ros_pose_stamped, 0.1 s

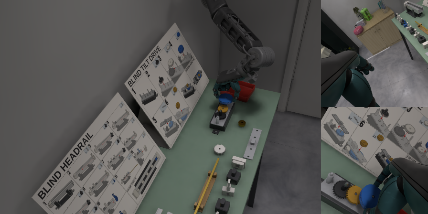R 440 -413 903, 0 0 -100, -17 -99 0, 31, tips 15 15 124, 16 79 125, 7 44 66, -10 42 58. L 457 -51 1116, 0 0 -100, -100 0 0, 96, tips 15 12 123, 21 -106 124, 4 -106 125, -13 -107 122. Camera 1472 -329 1796, -70 -24 -67, -25 96 -8
right_pose: {position: {x: 0.4403, y: -0.4130, z: 0.9028}, orientation: {x: 0.996, y: -0.084, z: 0.002, w: 0.001}}
right_gripper: {position: 0.0314}
right_thumb: {thumb_x: 0.0149, thumb_y: 0.0150, thumb_z: 0.1242}
right_index: {index_x: 0.0155, index_y: 0.0786, index_z: 0.1253}
right_middle: {middle_x: 0.0066, middle_y: 0.0441, middle_z: 0.0659}
right_ring: {ring_x: -0.0101, ring_y: 0.0417, ring_z: 0.0581}
left_pose: {position: {x: 0.4569, y: -0.0513, z: 1.1157}, orientation: {x: 0.707, y: -0.707, z: 0.000, w: 0.000}}
left_gripper: {position: 0.0960}
left_thumb: {thumb_x: 0.0151, thumb_y: 0.0120, thumb_z: 0.1231}
left_index: {index_x: 0.0211, index_y: -0.1057, index_z: 0.1242}
left_middle: {middle_x: 0.0040, middle_y: -0.1062, middle_z: 0.1253}
left_ring: {ring_x: -0.0125, ring_y: -0.1069, ring_z: 0.1216}

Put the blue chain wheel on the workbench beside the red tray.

right_pose: {position: {x: 0.4412, y: -0.4133, z: 0.9228}, orientation: {x: 0.996, y: -0.084, z: 0.002, w: 0.002}}
right_gripper: {position: 0.0164}
right_thumb: {thumb_x: 0.0151, thumb_y: 0.0272, thumb_z: 0.1224}
right_index: {index_x: 0.0165, index_y: 0.0662, index_z: 0.1235}
right_middle: {middle_x: 0.0066, middle_y: 0.0441, middle_z: 0.0629}
right_ring: {ring_x: -0.0101, ring_y: 0.0419, ring_z: 0.0568}
left_pose: {position: {x: 0.4569, y: -0.0514, z: 1.1157}, orientation: {x: 0.707, y: -0.707, z: 0.000, w: 0.000}}
